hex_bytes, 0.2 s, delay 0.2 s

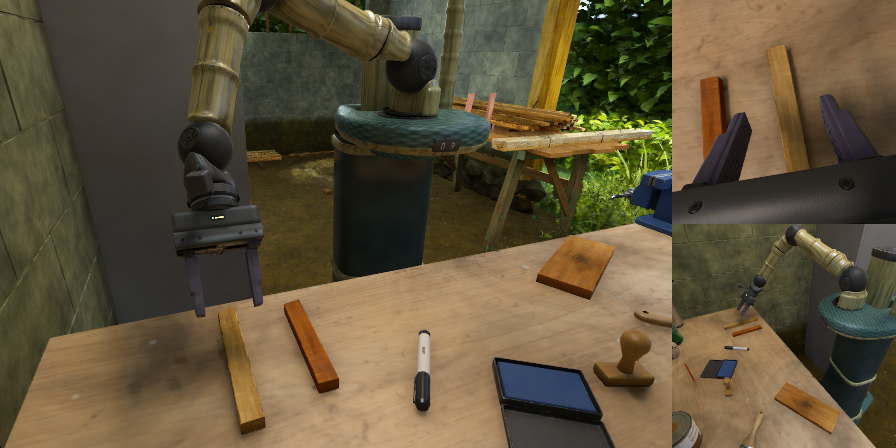R -132 290 420, 24 74 -62, -93 -1 -37, 60. Camera 386, 1 39 92, 100 -1 0

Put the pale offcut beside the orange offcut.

7FF7FB7FF8028007FE740
